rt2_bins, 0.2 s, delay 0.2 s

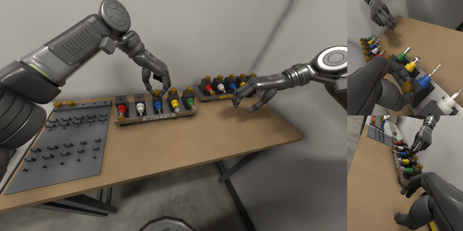R 457 -366 97, 0 27 -96, 44 86 25, 40, tips 15 19 125, 23 74 125, 6 75 125, -10 40 66, -21 39 60. L 580 -69 106, -1 -1 -100, 27 96 -1, 18, tips 16 -30 124, 24 -63 125, 6 -63 124, -10 -43 56, -22 -42 51. Base. Head -15 31. Camera 219 -25 360, 66 -22 -72, -24 -97 7

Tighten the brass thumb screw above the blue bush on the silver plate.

0 128 128 128 128 128 128 148 128 128 128 128 128 128 128 128 128 128 128 128 128 128 128 128 129 128 128 127 195 192 128 130 128 128 127 128 128 126 128 128 128 128 128 128 128 128 128 128 128 128
